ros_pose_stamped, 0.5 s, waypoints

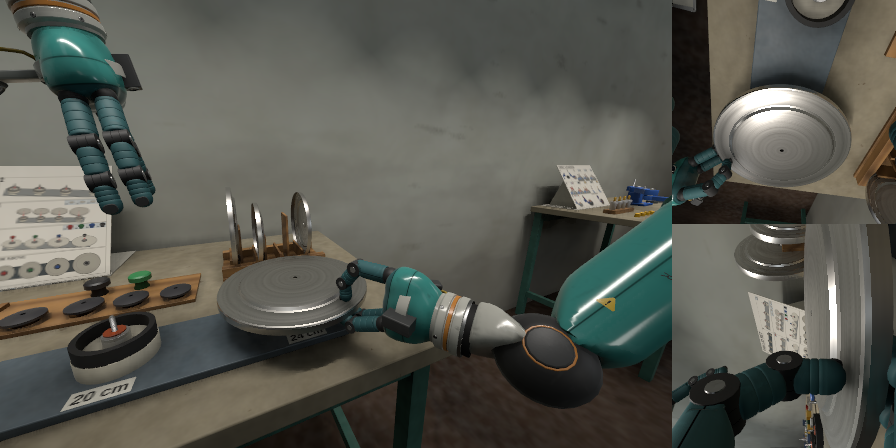R 492 -168 99, 89 45 1, 0 1 -100, 0, tips 0 21 119, 12 34 148, -12 34 148. L 541 59 234, 1 -20 -98, 99 13 -2, 126, tips 0 75 145, 12 -74 147, -12 -74 147. Base. Head -24 14. Camera 193 -38 261, 89 -39 -24, -40 -92 0
right_pose: {position: {x: 0.4918, y: -0.1685, z: 0.0991}, orientation: {x: -0.598, y: 0.371, z: -0.368, w: 0.608}}
right_gripper: {position: 0.0000}
right_thumb: {thumb_x: 0.0000, thumb_y: 0.0213, thumb_z: 0.1192}
right_index: {index_x: 0.0115, index_y: 0.0342, index_z: 0.1483}
right_middle: {middle_x: -0.0115, middle_y: 0.0342, middle_z: 0.1483}
left_pose: {position: {x: 0.5414, y: 0.0590, z: 0.2337}, orientation: {x: 0.655, y: 0.749, z: -0.072, w: 0.071}}
left_gripper: {position: 0.1261}
left_thumb: {thumb_x: 0.0000, thumb_y: 0.0749, thumb_z: 0.1454}
left_index: {index_x: 0.0115, index_y: -0.0737, index_z: 0.1469}
left_middle: {middle_x: -0.0115, middle_y: -0.0742, middle_z: 0.1467}
base: {forward: 0.0000, left: 0.0000, turn_left: 0.000}
head: {pan: -0.415, tilt: 0.241}

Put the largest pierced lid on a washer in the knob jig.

right_pose: {position: {x: 0.4926, y: -0.1689, z: 0.0869}, orientation: {x: -0.594, y: 0.370, z: -0.370, w: 0.611}}
right_thumb: {thumb_x: 0.0000, thumb_y: 0.0312, thumb_z: 0.1054}
right_index: {index_x: 0.0115, index_y: 0.0158, index_z: 0.1449}
right_middle: {middle_x: -0.0115, middle_y: 0.0160, middle_z: 0.1451}
left_pose: {position: {x: 0.5413, y: 0.0592, z: 0.2355}, orientation: {x: 0.655, y: 0.749, z: -0.072, w: 0.072}}
left_thumb: {thumb_x: 0.0000, thumb_y: 0.0754, thumb_z: 0.1455}
left_index: {index_x: 0.0115, index_y: -0.0736, index_z: 0.1470}
left_middle: {middle_x: -0.0115, middle_y: -0.0739, middle_z: 0.1464}
head: {pan: -0.414, tilt: 0.241}
